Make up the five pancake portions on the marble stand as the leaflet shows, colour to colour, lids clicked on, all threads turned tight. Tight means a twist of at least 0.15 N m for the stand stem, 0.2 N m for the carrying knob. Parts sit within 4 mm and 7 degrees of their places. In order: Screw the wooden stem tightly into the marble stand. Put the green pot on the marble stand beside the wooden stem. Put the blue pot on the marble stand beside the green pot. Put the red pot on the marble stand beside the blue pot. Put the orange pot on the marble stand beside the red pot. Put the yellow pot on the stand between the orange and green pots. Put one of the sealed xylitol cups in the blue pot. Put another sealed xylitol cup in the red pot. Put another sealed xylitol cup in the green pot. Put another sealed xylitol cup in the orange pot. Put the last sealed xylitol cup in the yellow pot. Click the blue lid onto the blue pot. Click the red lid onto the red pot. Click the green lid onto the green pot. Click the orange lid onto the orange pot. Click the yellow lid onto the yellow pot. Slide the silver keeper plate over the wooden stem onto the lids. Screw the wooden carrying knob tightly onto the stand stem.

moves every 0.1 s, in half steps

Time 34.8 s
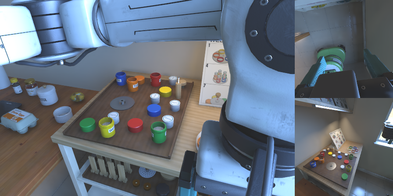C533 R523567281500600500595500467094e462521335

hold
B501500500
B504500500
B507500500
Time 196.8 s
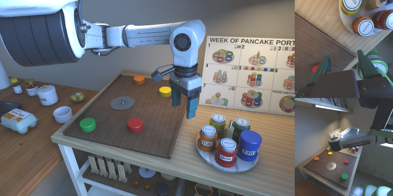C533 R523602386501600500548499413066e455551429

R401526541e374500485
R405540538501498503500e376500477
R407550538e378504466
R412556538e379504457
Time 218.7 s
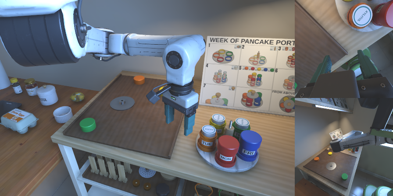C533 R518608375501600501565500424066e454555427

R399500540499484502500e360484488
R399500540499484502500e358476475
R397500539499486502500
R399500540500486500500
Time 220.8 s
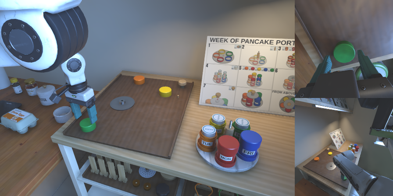C533 R437622406500600501590500456066e369536368

R500508500500500500506
R500516500
R500526500
R501530498
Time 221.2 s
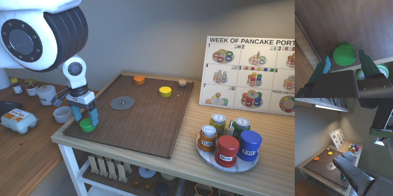C533 R437626406500600500590500456072e369538368

R500528500
R500522500
hold
hold
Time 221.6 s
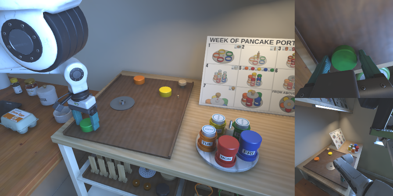C533 R437630406500600501590500456072e370541368

R500500500
hold
hold
hold
R500498500500500500481
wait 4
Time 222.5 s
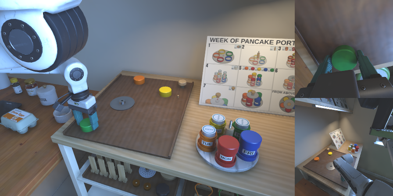C533 R437630406500600501590500456059e370541368

hold
hold
hold
R501496498500500500496
R501488498
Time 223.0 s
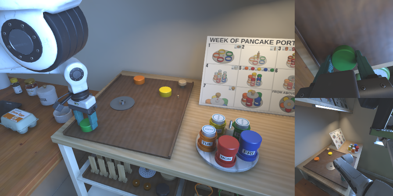C533 R437630406500600501590500456056e370541368

R508468498
R520444498499502502500
R541426494499504502500e506460541
R562422491500506500500
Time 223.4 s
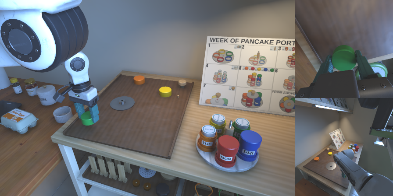C533 R442619405500600500589501455056e370535372

R578424486498508499500e526498565
R586430484498510499500e540526573
R594442484500510500500e556530592
R603458485500510500500e575512615
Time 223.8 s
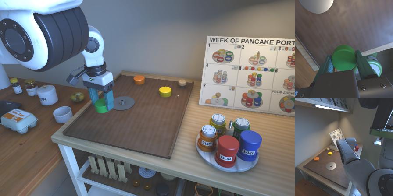C533 R457605403500600500587500450056e378537388

R608476483500510500500e597502626
R609490482500512500500e611510618
R612498481500512500500e621522606
R611500483498512499500e627524588
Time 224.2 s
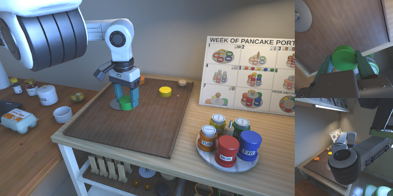C533 R482601399499600500582501442056e402539413

R611500483499512497500e632522572
R609500482501510498500e632520561
R610500480501510498500e633514550
R611500483500512500500
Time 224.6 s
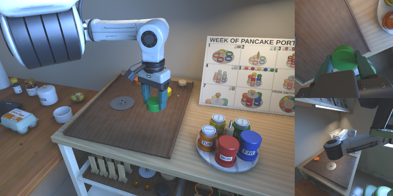C533 R506601395500600500577500436056e430543427

R611500483500512500500
R609500482501512498500
R609500482501512498500
R609498482499510497500e615496499
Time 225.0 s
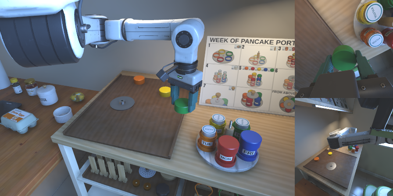C533 R526601392499600500572501430056e457545431

R609498482498510499500e612492493
R610498484501512498500e609492486
R610500484501512498500e607494478
R608500483501512498500e600494474
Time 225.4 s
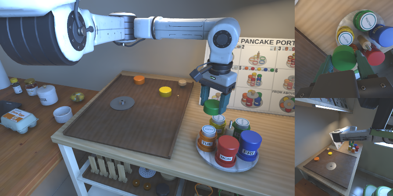C533 R553601387499600500565500424056e481544428

R603502485501510498500e590494470
R592508488501508498500e580496469
R571518491501508498500
R544532494
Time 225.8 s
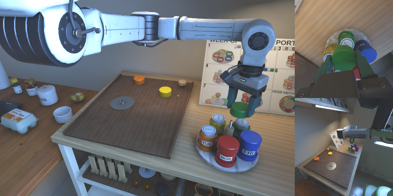C533 R572603384499600500560501420056e498543421

R520534498
R507526500
R502514501
hold
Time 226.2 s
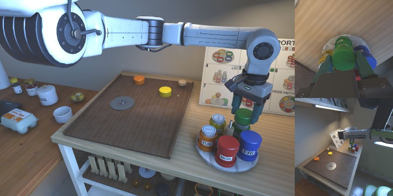C533 R575609384500600500559500419056e500546419

hold
hold
R500510500
R500520500
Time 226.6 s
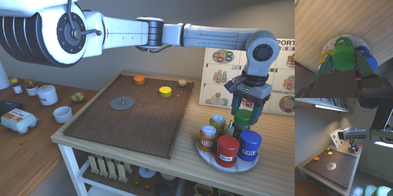C533 R575610384500600500559500419056e500547419

R500524500
R500520500
R500516500
R500514500
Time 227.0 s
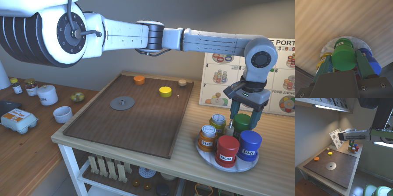C533 R575615384500600500559500419057e500549419

hold
hold
hold
R500498500500500500490
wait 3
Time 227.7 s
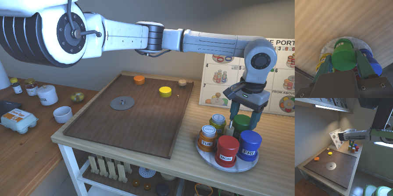C533 R575615384500600500559500419058e500550418

hold
hold
R498502499
R498508499
R500512500
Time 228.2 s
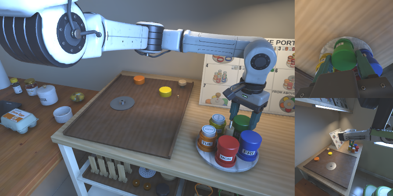C533 R575616384500600500559500419057e500550418

R500512500
R500516500e501502498
R500520500e501504498
R500520500e498506499
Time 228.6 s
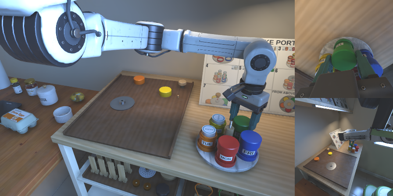C533 R575616384500600500559500419057e500550418

hold
R500516500
R500510500
R500502500
R500494500
R500490500
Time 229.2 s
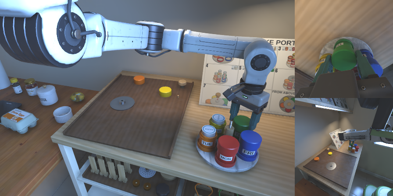C533 R575616384500600500559500419057e500550418

hold
hold
hold
R500502500
R500506500
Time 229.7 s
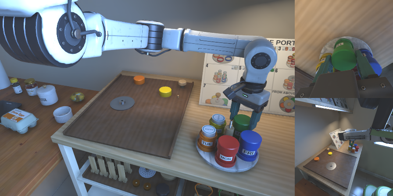C533 R575615384500600500559500419057e500549419

R500506500
R500504500
R500502500
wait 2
R498502499500500500510
R498502499500500500508
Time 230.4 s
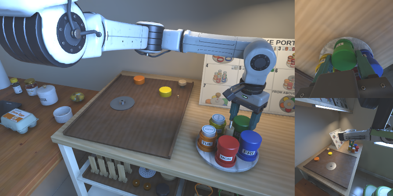C533 R575616384500600500559500419057e500550418

hold
hold
hold
hold
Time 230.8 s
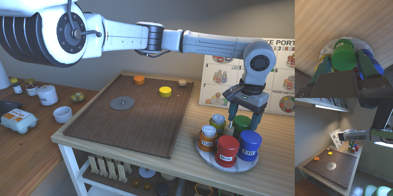C533 R575617384500600500559500419065e500550418

R500494500
R500484500
R500470500
R498458503
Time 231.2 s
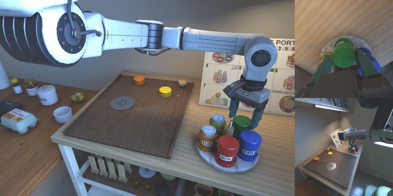C533 R575612384500600500559500419065e500549419

R489462514500498500500
R475478529500496500500e473484518
R459492548500492500500e448490527
R445498567500488500500e430498530
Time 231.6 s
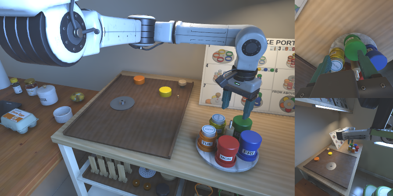C533 R568608392500600500563500422065e494546423

R435500580500488500500e416500531
R429500586499486502500e411500528
R429500586499486502500e411496523
R429500586500486500500e414496518
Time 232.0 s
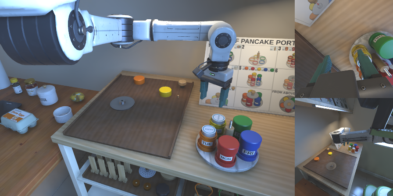C533 R554608410500600500570500429065e476546429

R429498586500486500500e415494514
R429498586500486500500e418498509
R431498587500486500500e424492506
R431500587502486501500
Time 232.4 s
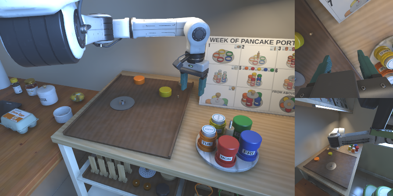C533 R541608426501600500576499435065e458545431

R428500588502486501500
R428500588500486500500
R429500586500486500500
R431500584500486500500e449488495
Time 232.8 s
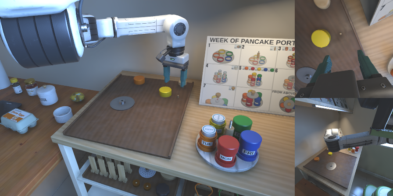C533 R524608447500600500583500444065e444544430

R429498586500486500500
R428498588502486501500
R431500587502486501500
R431500587500486500500
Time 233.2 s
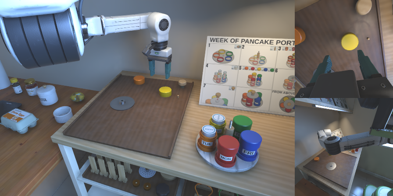C533 R511608463500600500588500452065e436543429

R429508586500486500500e483496497
R431520584500486500500e491496499
R434534582502486501500
R436548578502488501500
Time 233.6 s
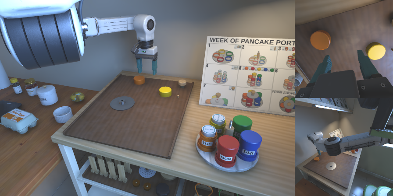C533 R494614484500600500593500463065e434543428

R442550573502488501500
R448544562502490501500
R462528547502492501500
R479514527
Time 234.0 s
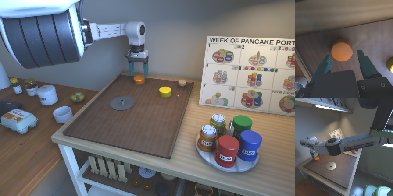C533 R484622496500600500595500469065e439547428

R493504512
hold
hold
hold
hold
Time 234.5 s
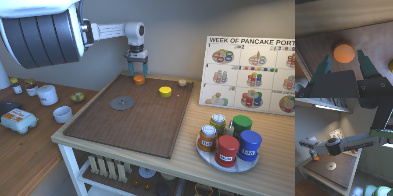C533 R484622496500600500595500469065e440547429

R500506500500500500506
R501516498
R501526498
R501530498
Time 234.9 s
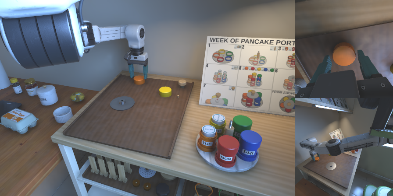C533 R484626496500600500595500469071e441549428

R500528500
R498522499
hold
R500504500
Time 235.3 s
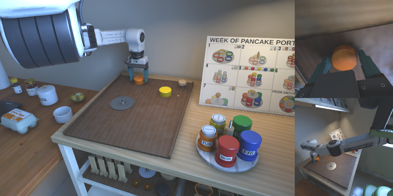C533 R484630496500600500595500469071e442551428

R500500500
hold
R501498498500500500481
hold
hold
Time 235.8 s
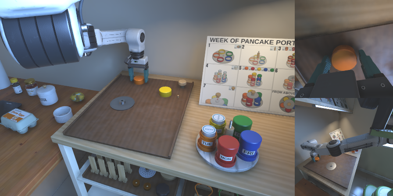C533 R484630496500600500595500469069e442551428

hold
hold
hold
R500498500
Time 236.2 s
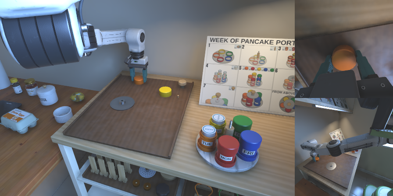C533 R484630496500600500595500469057e442551428

R500492500
R501480498
R504458489e476474502
R512436477
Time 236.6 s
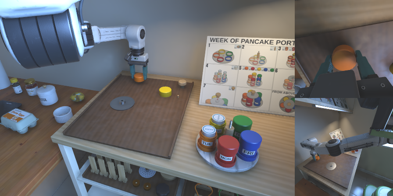C533 R485624495500600501595501469056e440549428

R522424455500498500500
R532426435
R539440421
R545456410e471486494
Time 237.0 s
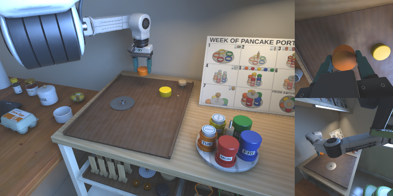C533 R492610481500600501595501470056e430543427

R551478404e480492495
R550492402498498499500e489502496
R550500402e499512497
R550500402e507512500
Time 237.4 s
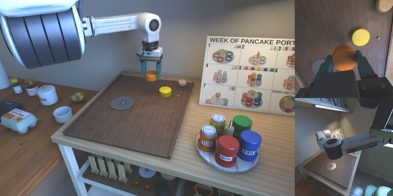C533 R502608460500600501596500471056e427543426

R550500402e511510502
R550500402498498499500e519510504
R550500402
R550500402
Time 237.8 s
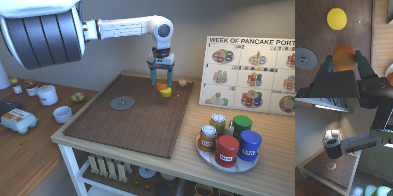C533 R513608439500600501596500471056e430545427

R550500402
R551500404499498502500e548508510
R551498404
R549498403
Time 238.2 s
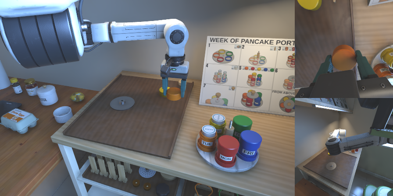C533 R523608419500600500596500472056e440547428

R550500402
R549500403
R550500402498498499500e577514500
R549500403
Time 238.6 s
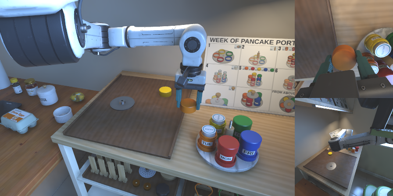C533 R534608398500600500596500473056e455551429

R549498403
R547500407
R541502420
R533504438500498500500
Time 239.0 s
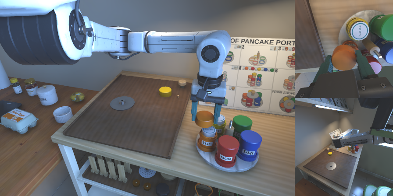C533 R543608380500600500596500474056e473555426

R519504460e540502492
R511502478
hold
hold
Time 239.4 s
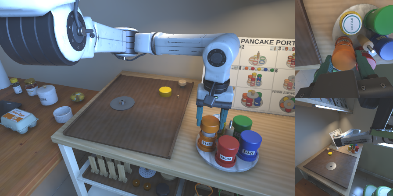C533 R545609376500600500597500474056e479555425

hold
R501510498
R501522498
R501524498
